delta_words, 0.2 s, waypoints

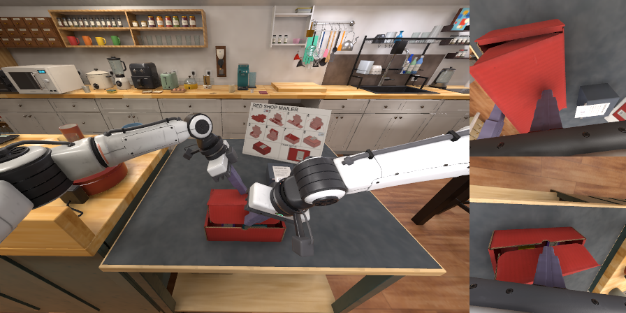R 41 399 264, -35 88 32, -93 -38 3, 0. L 26 389 371, 46 89 0, 3 -1 100, 0. Base. Head 0 34. Camera 518, 0 56 83, 100 0 0

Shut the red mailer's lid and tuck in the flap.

R right 1 down 5 away 1 tipaway 0 open 1 L right 1 down 8 near 5 tipnear 1 open 1 B500500500
